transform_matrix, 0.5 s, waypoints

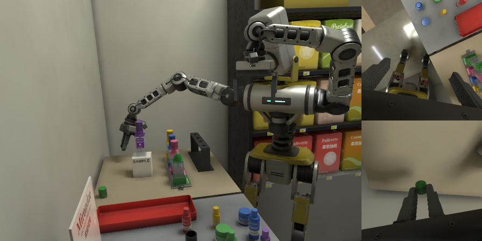R 264 -757 917, 36 -17 -92, 42 91 0, 18. L 404 -9 1237, 0 0 -100, 0 -100 0, 110. Base. Camera 1290 243 1395, -83 -51 -24, -51 86 -5
right matrix: -0.833 0.420 0.361 0.264 0.385 0.907 -0.168 -0.757 -0.398 -0.001 -0.917 0.917; gripper: 0.018
left matrix: 1.000 0.000 -0.001 0.404 0.000 -1.000 0.000 -0.009 -0.001 0.000 -1.000 1.237; gripper: 0.110
base: 0.000 0.000 0.000

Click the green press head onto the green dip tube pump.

right matrix: -0.903 -0.187 0.387 0.242 -0.172 0.982 0.073 -0.680 -0.394 0.000 -0.919 0.971; gripper: 0.009
left matrix: 1.000 0.000 0.000 0.404 0.000 -1.000 0.000 -0.010 0.000 0.000 -1.000 1.237
